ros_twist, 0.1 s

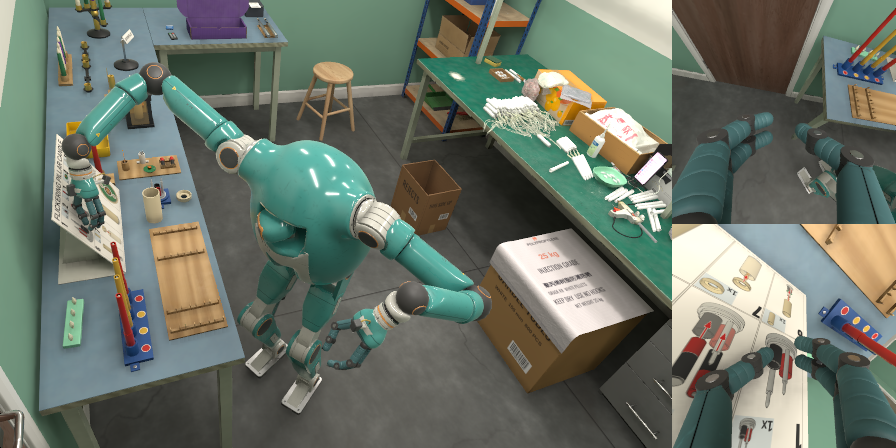R 408 -501 182, 20 20 -96, -3 98 20, 22, tips 0 -20 145, 12 19 147, -12 19 147. L 387 339 277, 53 -44 -73, -51 -85 14, 24, tips 0 21 145, 12 -20 146, -12 -20 146. Base. Camera 980 569 1260, -67 -32 -67, -54 83 14

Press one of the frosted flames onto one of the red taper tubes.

right_twist: {linear: {x: 0.000, y: 0.000, z: 0.000}, angular: {x: 0.00, y: 0.00, z: 0.00}}
right_gripper: {position: 0.023}
right_thumb: {thumb_x: 0.000, thumb_y: 0.000, thumb_z: 0.000}
right_index: {index_x: 0.000, index_y: 0.000, index_z: 0.000}
right_middle: {middle_x: 0.000, middle_y: 0.000, middle_z: 0.000}
left_twist: {linear: {x: 0.000, y: 0.000, z: 0.000}, angular: {x: 0.00, y: 0.00, z: 0.00}}
left_gripper: {position: 0.024}
left_thumb: {thumb_x: 0.000, thumb_y: 0.000, thumb_z: 0.000}
left_index: {index_x: 0.000, index_y: 0.000, index_z: 0.000}
left_middle: {middle_x: 0.000, middle_y: 0.000, middle_z: 0.000}
cmd_vel: {linear: {x: 0.020, y: 0.014}, angular: {z: 0.05}}
